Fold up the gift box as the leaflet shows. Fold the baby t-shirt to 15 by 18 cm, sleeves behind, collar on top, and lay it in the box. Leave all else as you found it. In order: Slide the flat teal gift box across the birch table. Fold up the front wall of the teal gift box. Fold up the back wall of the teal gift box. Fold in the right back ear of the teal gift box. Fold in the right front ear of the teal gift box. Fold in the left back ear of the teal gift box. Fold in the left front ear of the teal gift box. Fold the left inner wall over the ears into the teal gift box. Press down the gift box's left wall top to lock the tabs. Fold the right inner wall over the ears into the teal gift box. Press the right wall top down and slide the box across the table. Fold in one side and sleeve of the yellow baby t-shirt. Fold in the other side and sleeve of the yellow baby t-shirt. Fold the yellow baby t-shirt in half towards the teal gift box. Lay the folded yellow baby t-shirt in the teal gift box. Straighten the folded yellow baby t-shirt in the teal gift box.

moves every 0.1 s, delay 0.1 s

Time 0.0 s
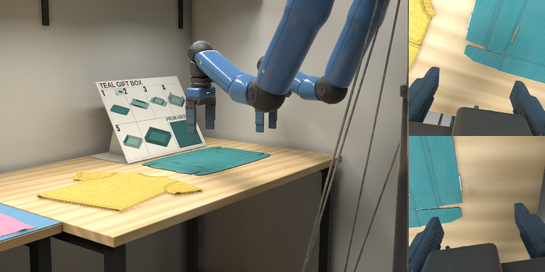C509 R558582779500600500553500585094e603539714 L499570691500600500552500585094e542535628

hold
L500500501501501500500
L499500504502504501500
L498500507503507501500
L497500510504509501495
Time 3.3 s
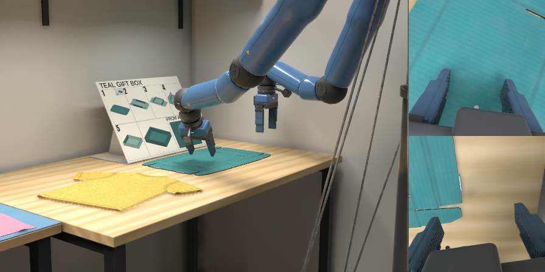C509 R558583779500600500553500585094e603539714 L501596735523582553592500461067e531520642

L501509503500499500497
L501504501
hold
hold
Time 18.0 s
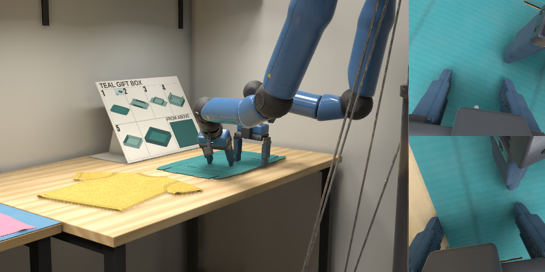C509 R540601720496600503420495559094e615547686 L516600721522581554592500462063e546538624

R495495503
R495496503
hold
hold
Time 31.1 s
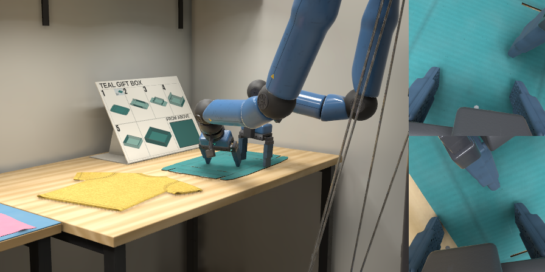C509 R545600718496600504430494571094e619547683 L520600719524579557592500461093e550538621

B456500500
B465500500
B482500501
hold
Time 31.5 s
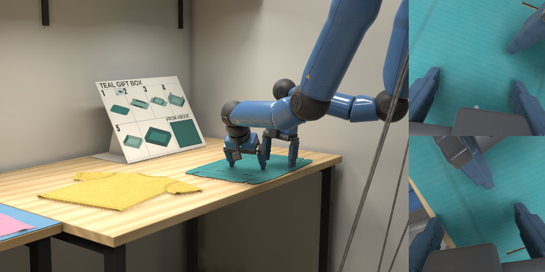C509 R562598708495600505430493571094e635547673 L538600708524579557592500461093e565538611

hold
hold
hold
hold
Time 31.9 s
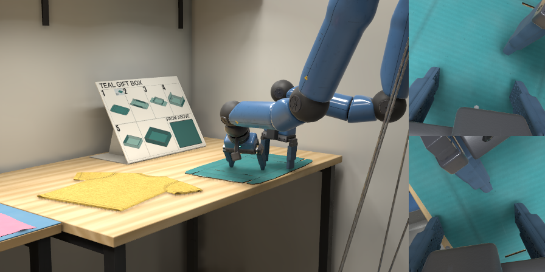C509 R560599708496600505430493571094e635547673 L537600708524579557592500461094e567538610

hold
hold
L499501501500500500500
R501500498501500501500 L500501499
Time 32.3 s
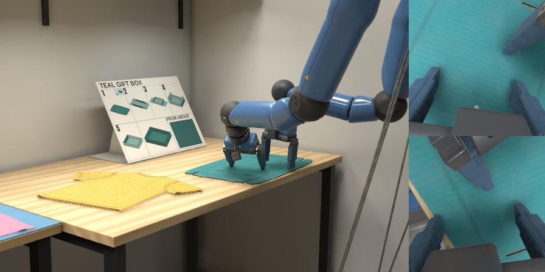C509 R561599708495600505430493571094e635547673 L537600708524579557592500461094e566538610

R504499494502499502500 L501502496
R507498490502498503500 L504502490499501500500
R510497487503498504500 L507501486
R511497485504498504500 L508501485499501500500
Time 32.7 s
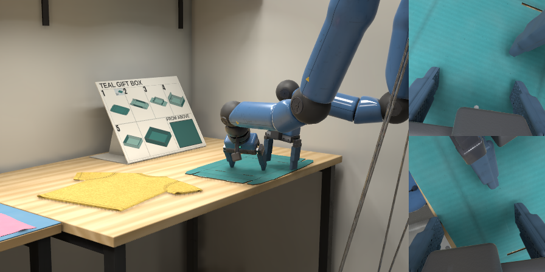C509 R563598705492599507429489570094e640548671 L538600706525579556592500460094e567539608

R511498484504498504500 L507501485499501500500
R512498484504498505500 L507501484499502500500
R512497484504498505500 L507501484
R512497484504497505500 L507501485499501500500
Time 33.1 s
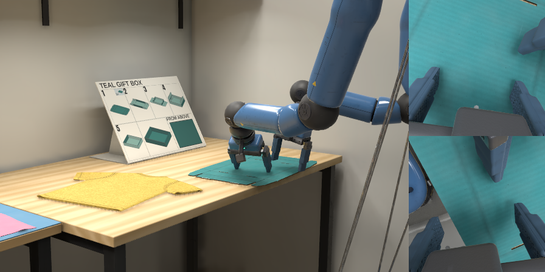C509 R568597698485598514428480566094e651548666 L541600699526579555591500458094e571542603

R512498484504497505500 L508501484
R512498484504498505500 L508500484500501500500
R512497484505498505500 L507500485500502500500
R512497483505498505500 L507500486
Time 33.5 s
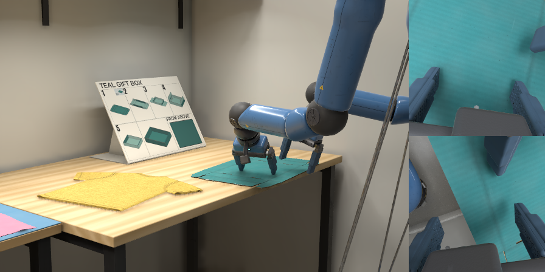C509 R573596691476595519428470562094e664546664 L544600692526580554590500457094e575544597

R511497484504498505500 L507500486499501500500
R510497485503498504500 L507500486499502500500
R510498487503498504500 L506500488
R508499490503498503500 L504500491
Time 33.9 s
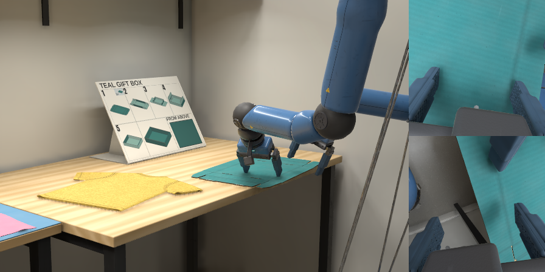C509 R578594684469592525428461557094e675543666 L548600686527580553589500455094e578546591

R505499493502498502500 L503500493
R502499496
hold
hold
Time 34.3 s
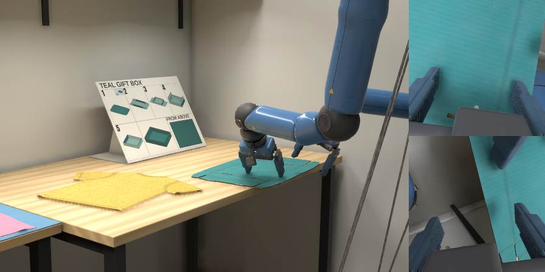C509 R580594681466590526428457555094e680542669 L548600684527580553589499455094e580547589

R500500500
hold
hold
R501500499
R501500498
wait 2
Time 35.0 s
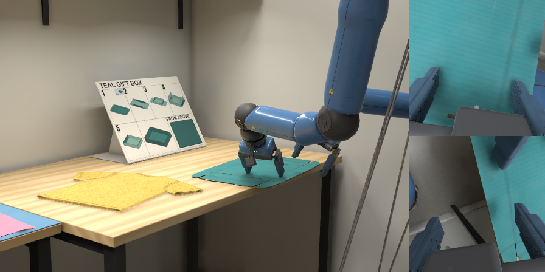C509 R580594681466590526428457555094e680541669 L548600684528580553589499455094e580547589

hold
L499498503
L497496507
L495495511
L494496514
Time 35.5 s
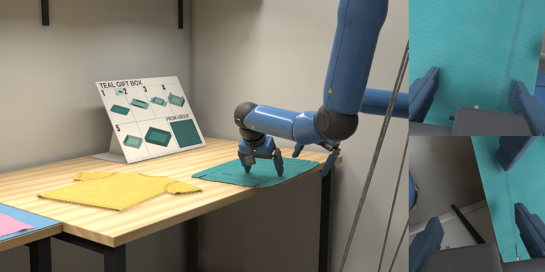C509 R580594681466590526428457555094e680541670 L548599685528580553589499455094e579546590

L492497518500498501500
L491499520499495501500
R500499500 L491500521499494501500
L491501519499495501500
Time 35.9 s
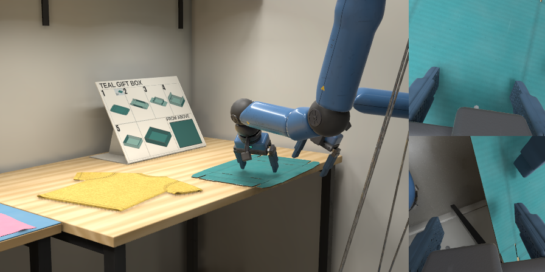C509 R580594681466590526428457555094e680541670 L544598693525581553591500458094e575545596

L493502514499496501500
L496505509499497501500
L498508505
L499508503
